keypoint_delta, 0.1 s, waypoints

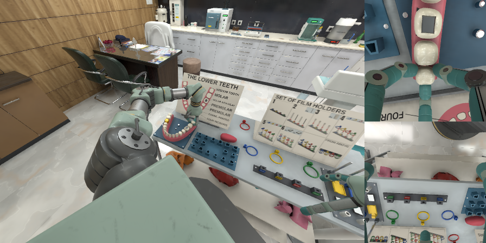R 404 390 59, 0 100 0, -58 0 82, 142, tips 0 -82 147, 71 41 147, -71 41 147. L 72 595 567, -3 100 -1, -99 -3 14, 23, tips 0 20 146, 17 -10 146, -16 -9 146. Base. Head 54 46. Camera 646, 0 72 69, 100 0 0

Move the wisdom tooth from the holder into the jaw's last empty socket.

R500500500500500500500500500 L500504500515501499487500503t500490496i487507494m513507493 B500500500
